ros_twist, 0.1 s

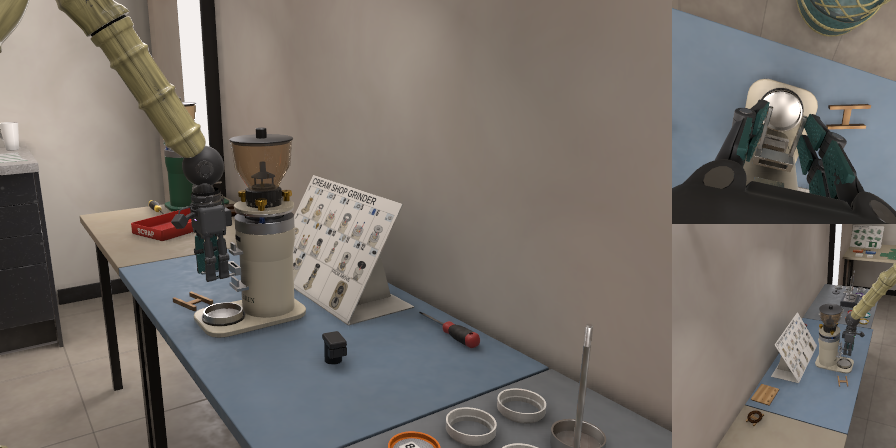R 678 -135 138, 2 0 -100, -5 100 0, 49. Base. Camera 340 -1403 594, 44 86 -27, 89 -46 -1

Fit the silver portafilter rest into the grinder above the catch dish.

twist: {linear: {x: -0.001, y: 0.001, z: -0.020}, angular: {x: 0.00, y: 0.00, z: 0.00}}
gripper: {position: 0.020}
cmd_vel: {linear: {x: 0.000, y: 0.000}, angular: {z: 0.00}}
